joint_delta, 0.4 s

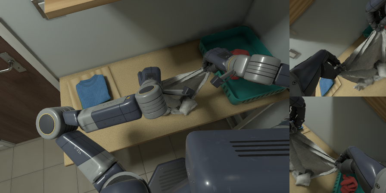R joints 63 98 -55 126 77 -85 55, 427 -170 1112, 20 4 -98, 96 17 21, 0, tips 10 54 118, 18 49 123, 2 61 127, -12 51 121, -27 52 110. L joints 28 101 -61 120 65 -100 73, 423 37 1112, 20 -4 -98, -96 20 -21, 0, tips 17 -43 122, 22 -57 126, 4 -55 125, -12 -51 122, -28 -53 110. Torso joints 536. Base. Camera 86 115 1687, 46 -4 -88, -26 -96 -9

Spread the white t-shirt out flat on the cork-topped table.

R491508502499503495511500t510518489i501489495m503485493r500499500l500500500 L513507506500515505496500t500486494i498512495m500504498r500500500l500500500 B500500500
